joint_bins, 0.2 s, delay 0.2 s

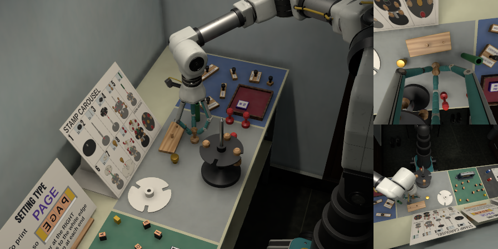R joints 76 43 -88 93 -104 80 -5, 528 -152 56, 0 0 -100, -56 -83 0, 20, tips 0 -16 199, 15 9 199, -14 8 200. Torso joints 307. Base. Camera 74 830 1140, 31 -64 -70, -91 -40 -4

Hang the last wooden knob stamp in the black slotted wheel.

129 129 129 129 129 130 128 4 128 128 128 129 128 128 128 128 128 128 128 128 128
